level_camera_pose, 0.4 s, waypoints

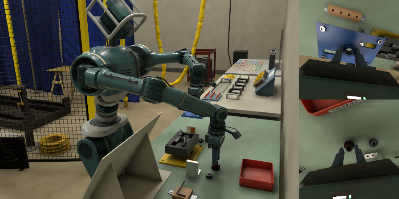R 264 569 1042, 0 100 0, -43 0 -91, 32. L 237 449 1386, 0 100 0, -43 0 -90, 36. Base. Camera 1434, -1 27 96, 100 3 0
R566642511500600500457500409032 L559612596500600500457500410036 B500500500

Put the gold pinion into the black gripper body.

R565630491509599494453499412035 L559612596500600500457500410000
